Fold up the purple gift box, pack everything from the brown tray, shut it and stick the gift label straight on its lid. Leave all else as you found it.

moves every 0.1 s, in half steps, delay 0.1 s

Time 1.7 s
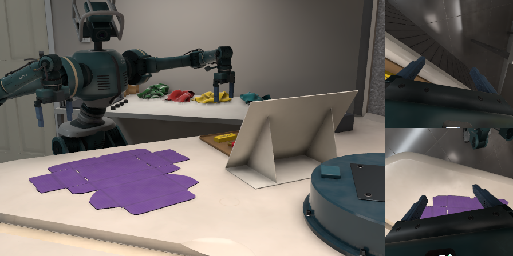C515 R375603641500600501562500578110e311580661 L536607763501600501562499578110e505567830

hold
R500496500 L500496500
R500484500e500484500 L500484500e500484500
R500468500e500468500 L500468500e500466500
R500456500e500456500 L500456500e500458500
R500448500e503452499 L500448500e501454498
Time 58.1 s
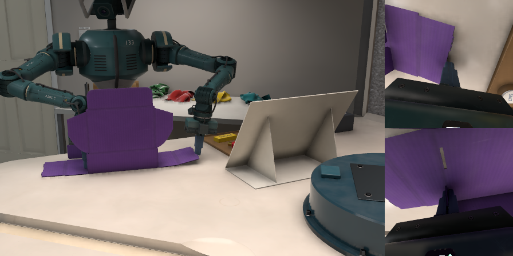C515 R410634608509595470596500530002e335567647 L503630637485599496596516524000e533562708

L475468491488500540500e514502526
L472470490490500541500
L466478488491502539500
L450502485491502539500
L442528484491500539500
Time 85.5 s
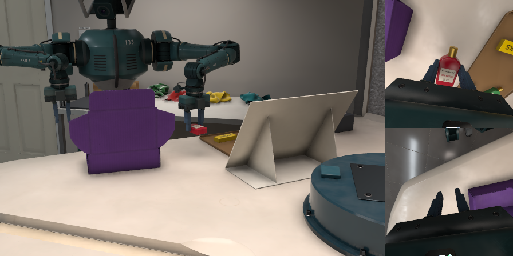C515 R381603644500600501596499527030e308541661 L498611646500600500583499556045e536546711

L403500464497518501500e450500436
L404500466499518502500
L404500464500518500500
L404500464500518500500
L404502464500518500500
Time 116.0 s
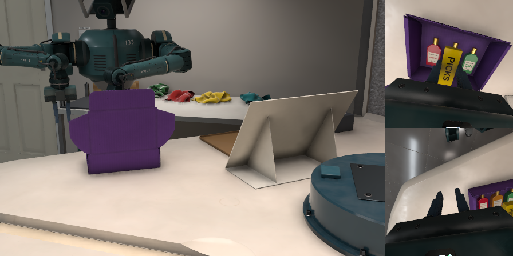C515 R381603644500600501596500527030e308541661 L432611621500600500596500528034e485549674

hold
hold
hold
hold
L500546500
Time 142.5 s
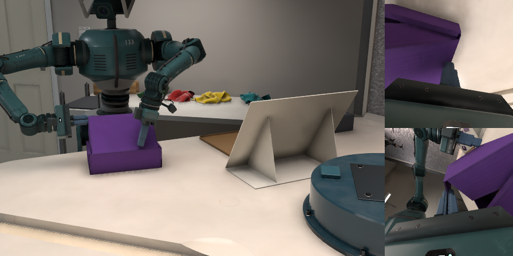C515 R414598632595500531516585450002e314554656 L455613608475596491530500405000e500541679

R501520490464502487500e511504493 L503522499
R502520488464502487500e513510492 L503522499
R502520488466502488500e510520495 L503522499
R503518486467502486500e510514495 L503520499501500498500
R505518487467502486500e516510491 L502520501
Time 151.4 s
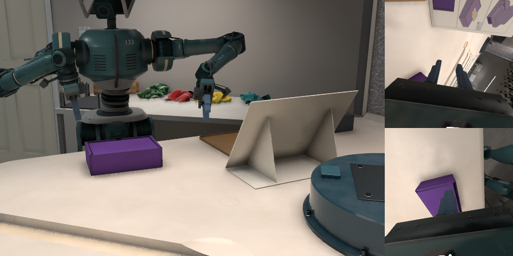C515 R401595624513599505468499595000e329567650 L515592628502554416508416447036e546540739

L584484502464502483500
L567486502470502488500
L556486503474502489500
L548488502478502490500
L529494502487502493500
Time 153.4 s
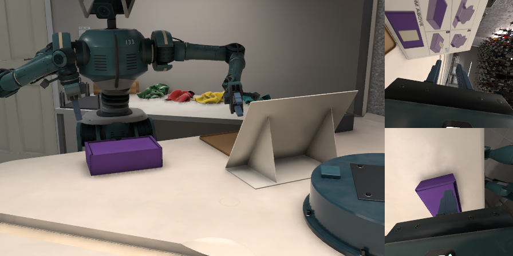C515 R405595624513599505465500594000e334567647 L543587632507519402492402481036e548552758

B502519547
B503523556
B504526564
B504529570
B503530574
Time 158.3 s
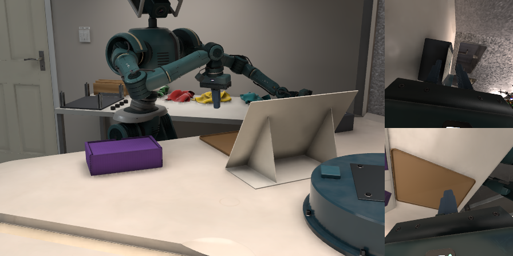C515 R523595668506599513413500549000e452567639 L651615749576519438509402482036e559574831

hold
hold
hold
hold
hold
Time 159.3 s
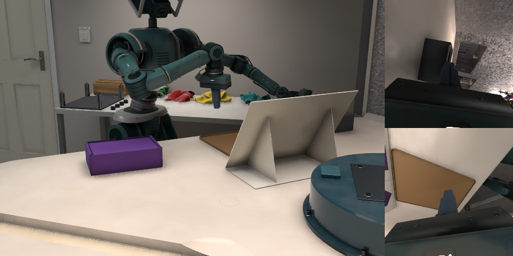C515 R523595668506599513413499549000e452567639 L650614749576519438509402482000e559573831

L483422513
L468424525
L453442537
L440462549e469452570
L434478555
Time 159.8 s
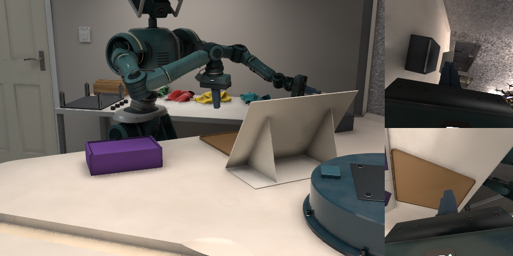C515 R523595668506599513413499549000e452567639 L644597755576519438509402481000e557559844

L431488557
L431490557
L431490557
L435492552
L460494530
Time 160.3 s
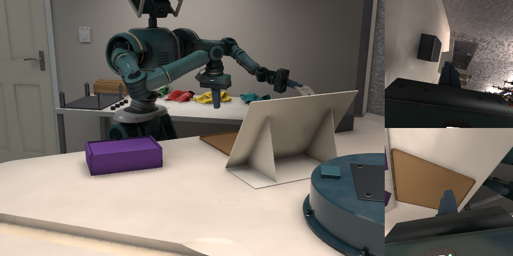C515 R523595668506599513413499549000e452567639 L625593771576519438509402481000e544553862

hold
hold
L500502500
hold
hold
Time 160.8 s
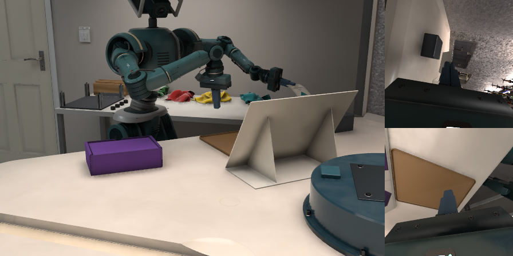C515 R523595668506599513413499549000e452567639 L620592775576519438509402482000e539551866

B498498500
B496495500
L500498500 B493492500
B491489501
B488486501
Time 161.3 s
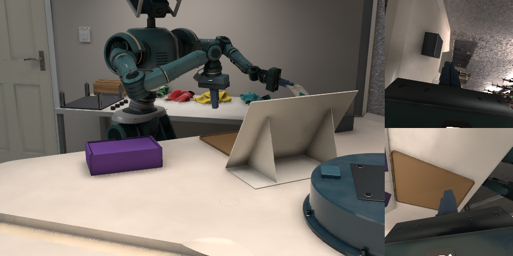C515 R521595667506599513413499549000e450567638 L617592774576519438509402482000e537551866

B485484501
B482481501
B480478502
B478475502
B476473502
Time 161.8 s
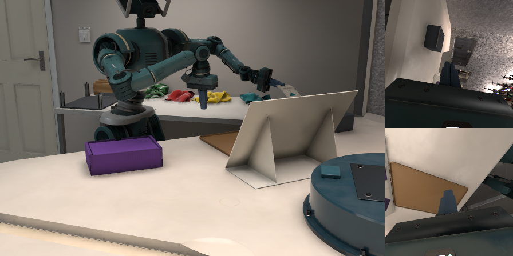C515 R509595664506599513412499548000e438567634 L605592771576519438509402482000e524551863

B474470502
B472468502
B470467502
B469466502
B468464503
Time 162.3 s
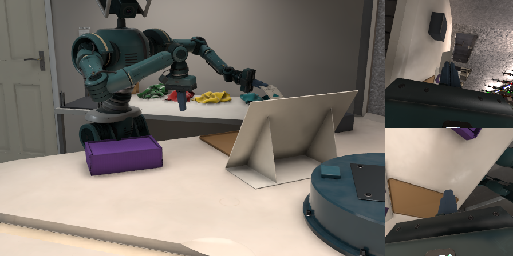C515 R488595658506599513412499547000e418567628 L584592766577519439509402482000e502551857

B467463503
B466462502
B465461502
B465461503
B466461503
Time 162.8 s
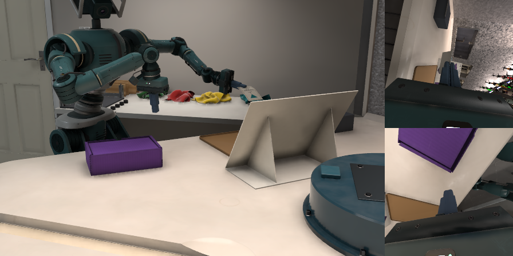C515 R463595651506599513412499547000e393567620 L557592760577519439509402482000e475551850

B466461503
B466462503
B466462502
B467463502
B468464502
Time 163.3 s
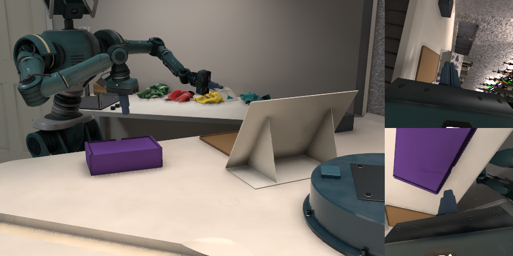C515 R437595643506599513411500546000e367567612 L530592753578519440510402482000e446551842

B469466503
B471467503
B472469502
B474472501
B476474502
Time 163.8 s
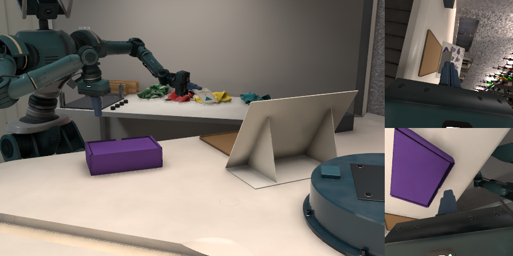C515 R414595636506599513411500545000e344567604 L506592747579519441510402482000e422551835

B479476502
B481478502
B483481501
B486484501
B488487501
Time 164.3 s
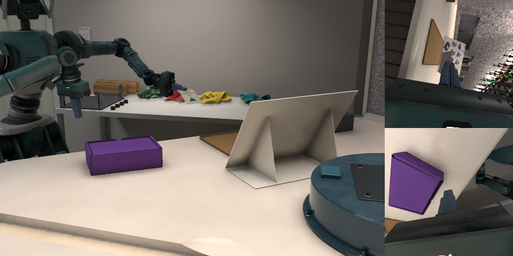C515 R398595631506599513410500544000e329567599 L489592743579519442510402482000e405551830

B491490501
B494493500
B497496500
hold
hold
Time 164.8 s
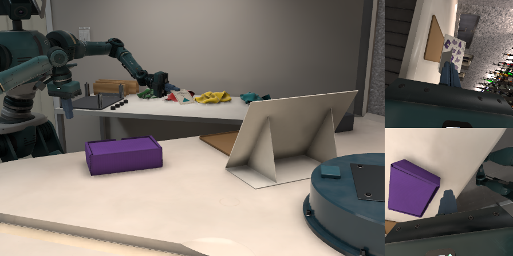C515 R392595629506599513410500544000e323567597 L483592741579519442510402482000e398551828

L480502459500502500500
L461504417498504499500
L455504399498504499500
L456504402498504499500
L455504404498504499500
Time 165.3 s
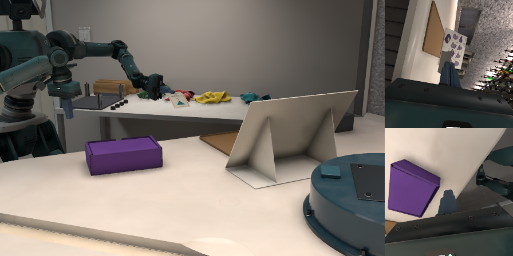C515 R392595629506599513410499544000e323567597 L477593727578518440509402483000e404554823

L454506401498504499500e551516439
L454506401498504499500
L456502402496504499500
L455504404496506499500
L455504404
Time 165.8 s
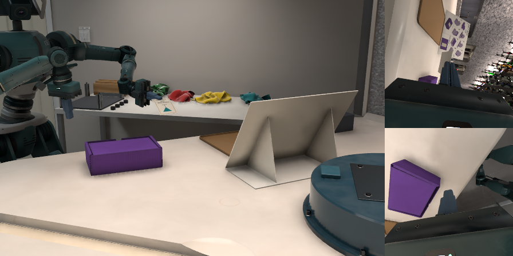C515 R392595629506599513410499544000e323567597 L464594700576516437508401485000e417560806

L455504404498504499500e533518412
L454504401498506499500
L456504402498504499500
R504500495500504500500 L455504404498504499500
R529500472500522500500e507480498 L453504403498504499500e507520403
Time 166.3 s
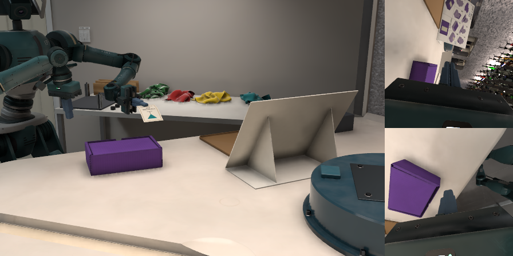C515 R392595629506599513410500544000e323567597 L452595673573514433506401487000e425566782

R555500445500540500500e519472500 L455504404498504499500e500516403
R566500432500550500500 L455504404498504499500e491518404
R569502431500552500500 L455504404498506499500e484518406
R569500431501552498500 L453504403498506499500e478516405
R567500430501552498500 L457512406498504499500e472518410
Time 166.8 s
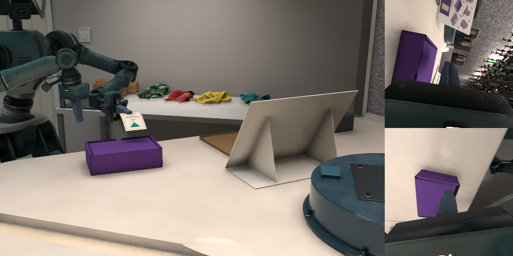C515 R406595616509599510431499573000e329562598 L440596646570511430505401488000e424572755

R567500430500552500500 L462534421498504499500e467526425
R565502436498548499500 L470554441498506499500
R539502461498530499500 L485540469498504499500
R514500486
L499502502
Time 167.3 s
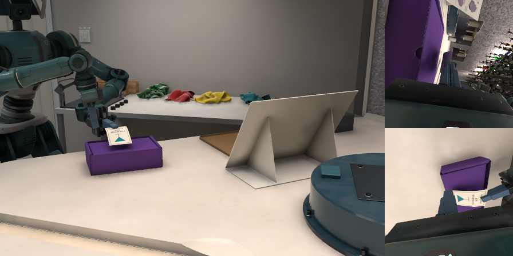C515 R421596599512599505467499594000e341557605 L431604628568510427503401490000e417578737

hold
hold
hold
hold
R528516516494500498500 L499508491500498500500
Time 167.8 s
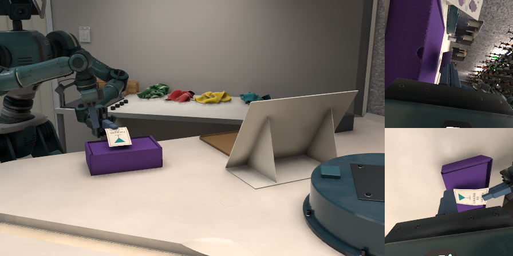C515 R422596599513599505467500595000e341557605 L431604628568509427503401490000e417579737

R556534532491500497500 L498518482500496500500
R565546540489500496500 L498526489500496500500
R558550535489500496500 L498528499
R545560529489498496500 L497526503
R531568519489498496500 L498524506
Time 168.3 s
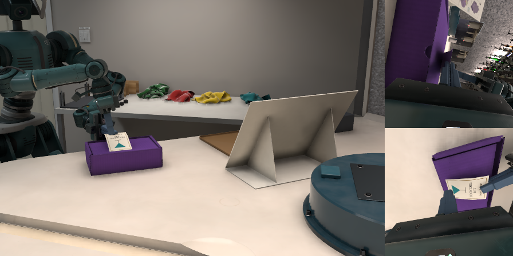C515 R434605606516599497467508594000e351559614 L430609626569509429503401490000e413582734

R514556509 L499516504
R503536503
R500522500499500497500
R500514500
R500512500
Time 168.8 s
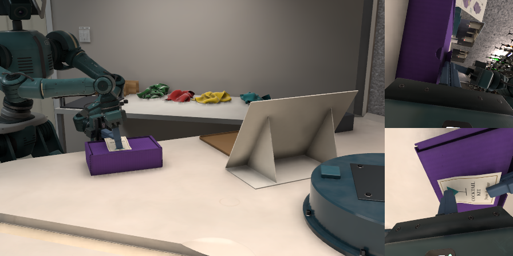C515 R438617609518598492467514593000e353564617 L430613626569509429503401490000e413584735

hold
hold
L500498500500500500514
L500494500500500500509
hold
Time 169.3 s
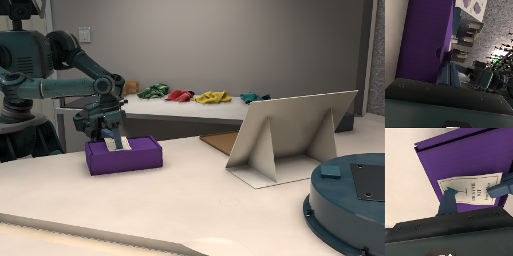C515 R438617609518598491467514593000e353565617 L430612627569509429503401490005e413583735

L497500503
L476500526e507498515
L459502551504500501492e514500532
L464504572515500505500e525496551
L479512579526500509500e531486557
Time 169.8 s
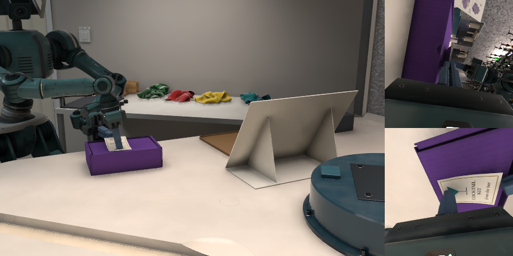C515 R438617609518598491467514593000e353564617 L425612632569510429504401489000e414583738

L492534554534500512500e521482531
R499510502 L498552516534500512500
R495510515 L507538481521500507500
R489508532 L514516467
R483510543501500503500 L510504476
